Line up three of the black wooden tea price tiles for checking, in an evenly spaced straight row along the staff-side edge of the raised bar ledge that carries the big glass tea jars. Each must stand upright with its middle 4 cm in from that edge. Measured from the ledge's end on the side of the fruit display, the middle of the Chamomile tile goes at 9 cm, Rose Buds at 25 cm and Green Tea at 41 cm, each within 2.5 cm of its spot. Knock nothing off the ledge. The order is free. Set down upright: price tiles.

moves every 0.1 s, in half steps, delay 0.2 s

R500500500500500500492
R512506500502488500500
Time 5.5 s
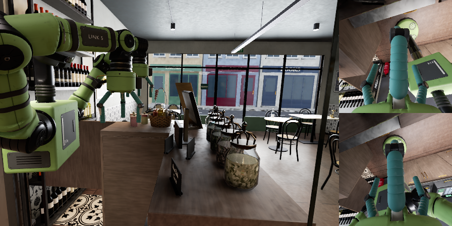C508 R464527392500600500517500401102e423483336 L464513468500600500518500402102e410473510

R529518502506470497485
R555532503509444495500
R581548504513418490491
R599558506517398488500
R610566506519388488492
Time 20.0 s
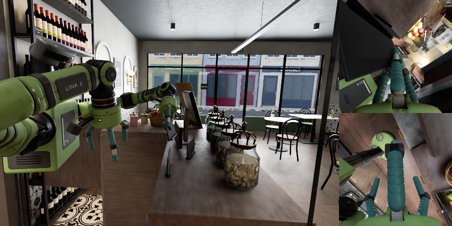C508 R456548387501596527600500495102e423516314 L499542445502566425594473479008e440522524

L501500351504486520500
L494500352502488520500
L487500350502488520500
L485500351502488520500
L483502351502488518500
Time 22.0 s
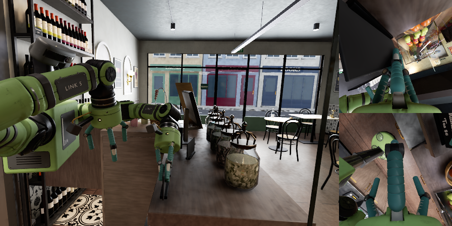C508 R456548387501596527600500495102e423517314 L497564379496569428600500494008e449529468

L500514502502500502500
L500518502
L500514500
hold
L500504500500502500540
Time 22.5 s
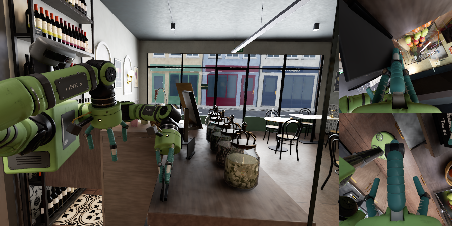C508 R456548387501596527600500495102e423517314 L497566379496570428600500495008e449530468

L500502500500502500540
L498500500500500500540
L500500500500500500529
L500500500
hold
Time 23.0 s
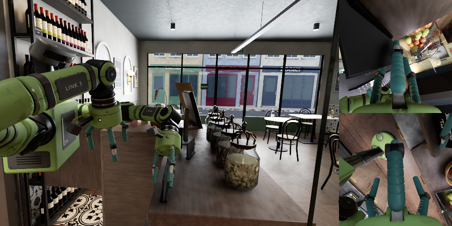C508 R456548387501596527600500495102e423517314 L497567379495570428600501494050e449531467

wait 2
L500480502
L501458508500500500504
L507434527504500498500
L515424555509502495504
L525438588521504491500e495442527
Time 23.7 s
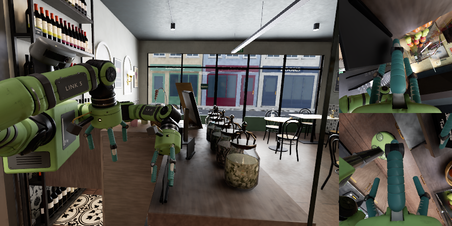C508 R456548387501596527600500495102e423517314 L497565379495570429600500494054e449529467

L533458615531506486500e498442532
L539482632536508483500
L542496642540510483505
L542504644542510483500
L542506646544510482500
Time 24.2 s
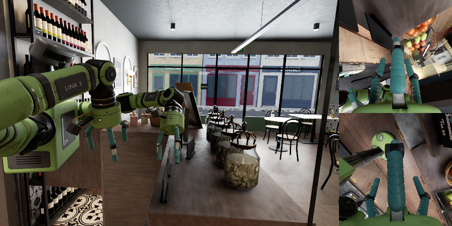C508 R456548387501596527600500495102e423516314 L502554395499579438599495491058e448519473

L542506646544508480500
L542506646542508481500
L542506646542508481500
L543504648544510482500
L543504648544510482500
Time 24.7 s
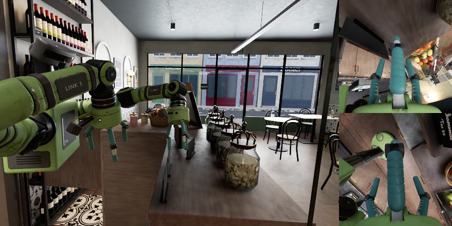C508 R456548387501596527600500495102e423516314 L510555423506592462597486482063e448514480

L542504646544508482500
L542504642542508481500
L539504634538508483500
L533502615534508486500
L526500592527506489500
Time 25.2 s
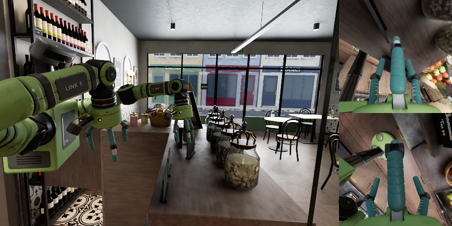C508 R456548387501596527600500495102e423516314 L519556451517598489594481472063e447511488

L517500558519504492500
hold
hold
hold
hold
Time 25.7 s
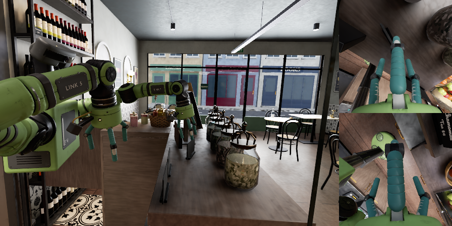C508 R456548387501596527600500495102e423516314 L524557468524597505591479465063e446510493

hold
L502516502
L506532503
L510552503498498502500
L515560504500498502488
L515558504
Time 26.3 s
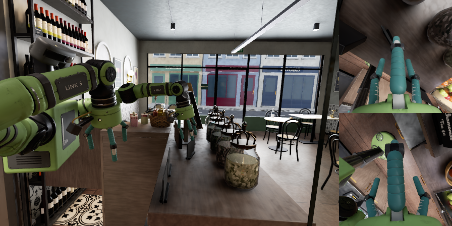C508 R456548387501596527600500495102e423516314 L524558468525597506591479465063e447511494

L512548502500500500471
L506532501
L502516500500500498478
L496506502e497492508
L490502503500500500480
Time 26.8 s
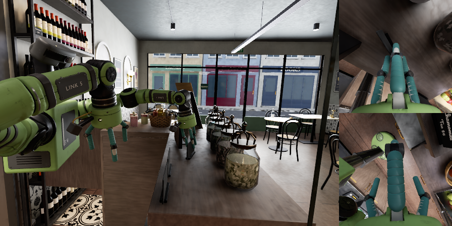C508 R456548387501596527600500495102e423516314 L526568469524597506592480465029e448516493

L487500506
L487500506
hold
L492500503
hold
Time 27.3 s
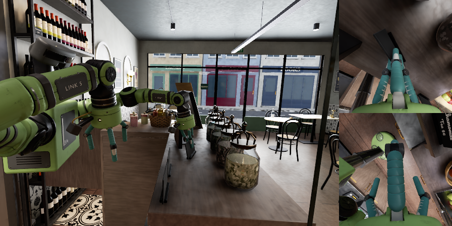C508 R456548387501596527600500495102e423517314 L525569470524597506591479465008e448515496

hold
hold
hold
L494482499500496502500
L483464496501490506500
L452458490504472518500
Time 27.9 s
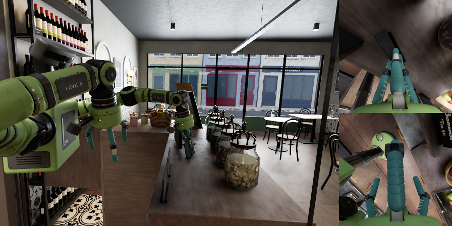C508 R456548387501596527600500495102e423517314 L524569470524597506591479465008e447514497

L419466484506456530500
L397482485508452533500
L396494487508458529500
L416514492504472520500
L441528499
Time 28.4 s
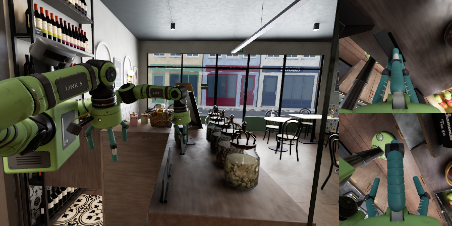C508 R456548387501596527600500495102e423517314 L515563468511599511598491482008e446510494

L468530502
hold
hold
hold
hold
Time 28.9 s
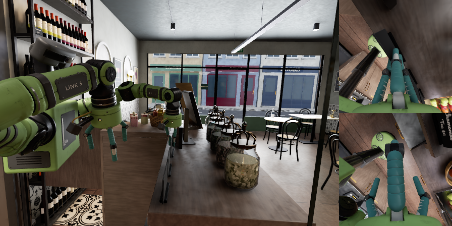C508 R456548387501596527600500495102e423517314 L503567468501599513600499494008e445508499

hold
L498508500500500502500
L498514500
L498516500502500502500
L500514500
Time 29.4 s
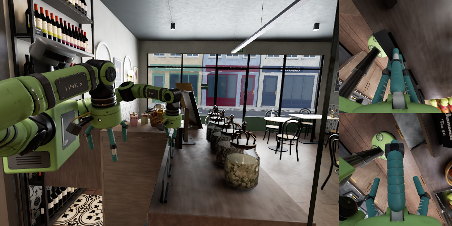C508 R456548387501596527600500495102e423517314 L503568467501599513600500494008e445508499

hold
L500504500500500500540
L498502500500500500540
L500502500500500500540
L500500500500500500526
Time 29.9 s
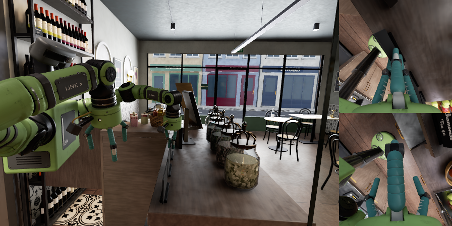C508 R456548387501596527600500495102e423517314 L503570467500599514600500494015e445509499

hold
hold
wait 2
L500482500500500500513
L500462500
L498432500
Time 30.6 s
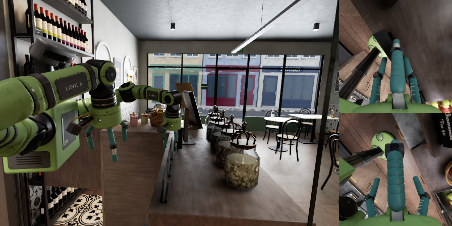C508 R456548387501596527600500495102e423517314 L503570467500599514600501494050e445509499

L490412499500500500513
L470406502e472444505
L446412503500500500516e463438527
L420432506
L406452506500500500516
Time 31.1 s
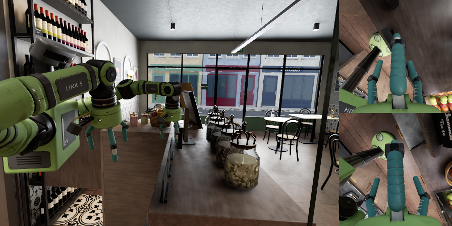C508 R456548387501596527600500495102e423517314 L502558467501599514600500494076e443504498

L410468507
L424478505
L450488504
L474494501
hold
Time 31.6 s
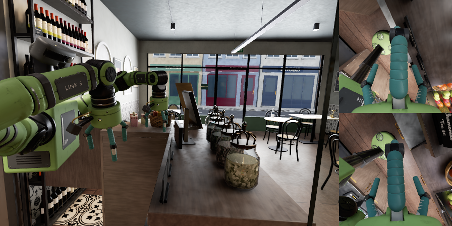C508 R456548387501596527600500495102e423516314 L486548468501599514600500494102e435494508

hold
hold
hold
hold
hold
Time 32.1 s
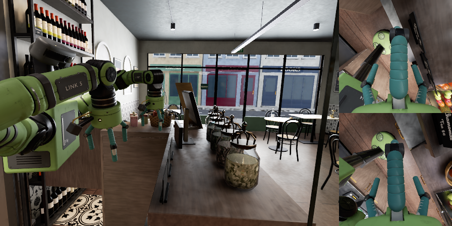C508 R456548387501596527600500495102e423516314 L483547468501599514600500494102e433493510

hold
hold
hold
hold
hold
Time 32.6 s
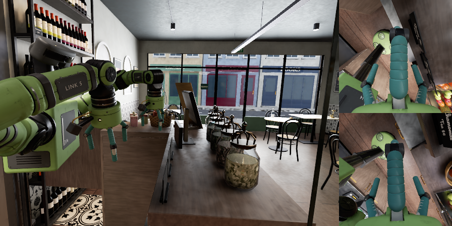C508 R456548387501596527600500495102e423516314 L483547469501599514600500494102e433493510

hold
hold
hold
hold
hold
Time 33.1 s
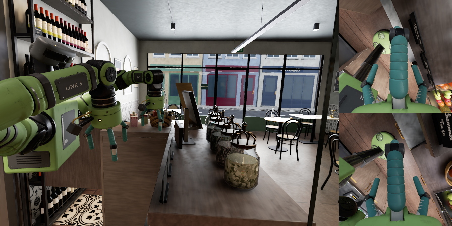C508 R456548387501596527600500495102e423516314 L483547469501599514600500494102e433493510

done
